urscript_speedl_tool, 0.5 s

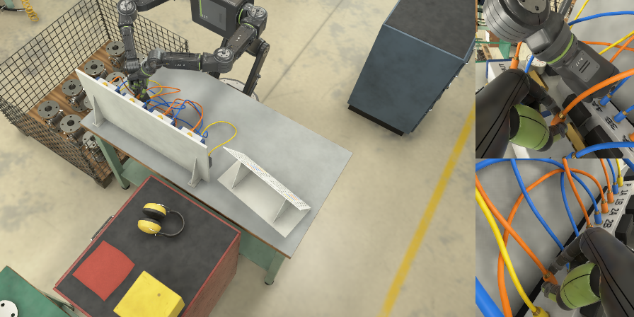R -453 1690 1194, -48 81 -35, 82 26 -51, 3, tips 15 33 124, 16 58 126, 6 44 64, -10 43 57, -22 41 51. L -412 1531 1164, -12 82 -56, 80 -25 -54, 3, tips 15 -34 124, 16 -59 126, 7 -45 63, -10 -43 56, -22 -42 51. Base. Camera 2550, 3 88 48, 100 -3 0

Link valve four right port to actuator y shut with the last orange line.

speedl(in_tool([-0.020, 0.002, 0.011, 0.01, -0.02, 0.02]), a=5) # right
rq_move(255) # right
set_thumb([0.002, 0.007, -0.003]) # right
set_index([0.002, -0.008, -0.004]) # right
set_middle([0.000, 0.002, -0.002]) # right
set_ring([0.000, 0.000, -0.002]) # right
set_little([-0.001, 0.000, -0.002]) # right
speedl(in_tool([-0.018, 0.000, 0.009, -0.02, -0.03, -0.04]), a=5) # left
rq_move(254) # left
set_thumb([0.000, -0.006, -0.003]) # left
set_index([0.001, 0.004, -0.002]) # left
set_middle([0.000, 0.000, -0.002]) # left
set_ring([0.000, 0.000, 0.000]) # left
set_little([0.000, 0.000, 0.000]) # left
set_base([0.000, 0.000, 0.000])
